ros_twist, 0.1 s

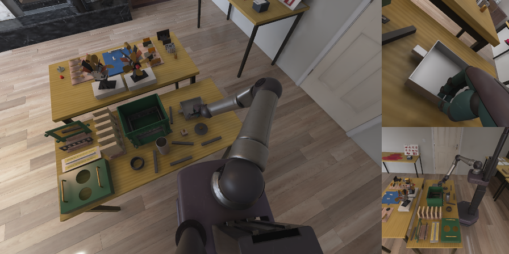R 587 19 31, 0 0 -100, 98 19 0, 0, tips 15 40 124, 23 53 125, 6 53 125, -10 40 64, -21 39 57. Base. Camera 7 144 979, 46 -7 -88, -14 -99 0

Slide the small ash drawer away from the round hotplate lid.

twist: {linear: {x: -0.019, y: -0.070, z: 0.000}, angular: {x: 0.00, y: 0.00, z: 0.00}}
gripper: {position: 0.000}
thumb: {thumb_x: 0.000, thumb_y: 0.000, thumb_z: 0.000}
index: {index_x: 0.000, index_y: 0.000, index_z: 0.000}
middle: {middle_x: 0.000, middle_y: 0.000, middle_z: 0.000}
ring: {ring_x: 0.000, ring_y: 0.000, ring_z: 0.000}
little: {little_x: 0.000, little_y: 0.000, little_z: 0.000}
cmd_vel: {linear: {x: 0.000, y: 0.000}, angular: {z: 0.00}}
